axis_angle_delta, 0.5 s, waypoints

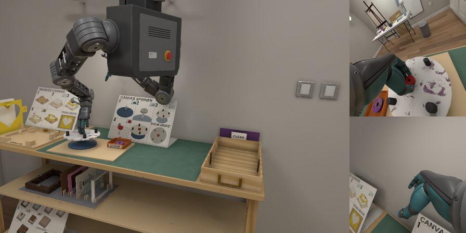R 521 -249 388, 52 6 -85, 50 -83 25, 49, tips 15 3 125, 14 90 125, 6 44 74, -10 40 66. L 439 19 95, -1 0 -100, 72 -69 0, 23, tips 16 -26 124, 24 -66 125, 6 -63 124, -10 -43 56. Base. Camera -767 862 533, 55 -81 -23, -82 -57 5

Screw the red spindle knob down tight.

right position: 0.0 0.1 0.0; rotation: 0.59 0.27 0.76 0.1; gripper: 4.9; thumb: 0.0 0.0 0.0; index: 0.0 0.1 0.0; middle: 0.0 0.0 0.0; ring: 0.0 0.0 0.0
left position: 0.2 0.2 1.5; rotation: -0.64 -0.76 0.10 0.4; gripper: 6.1; thumb: -0.1 2.1 0.0; index: 0.0 -2.1 0.0; middle: 0.0 -2.6 0.1; ring: 0.0 0.2 0.5
